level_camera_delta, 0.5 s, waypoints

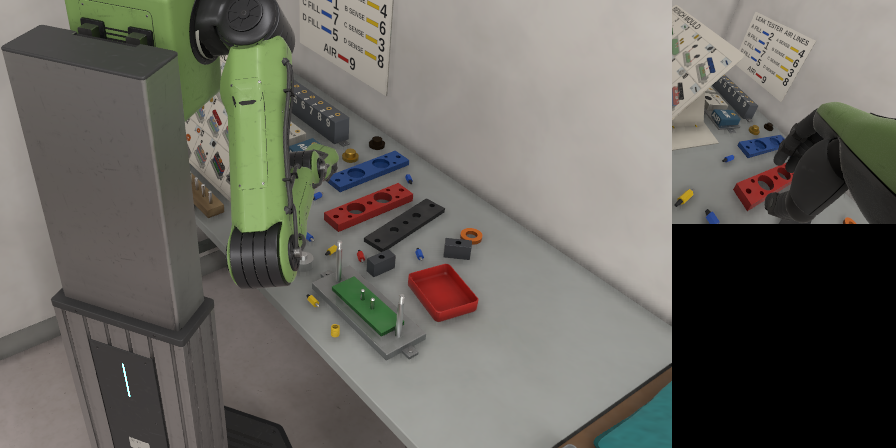R -25 880 1308, 1 92 38, 33 -37 87, 30, tips 15 24 124, 23 69 126, 6 70 125, -10 40 67. Base. Camera 1085, 1 60 80, 100 -2 0

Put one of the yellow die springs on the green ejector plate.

R500500500500500500501t500500500i500500500m500500500r500501500 B508501679
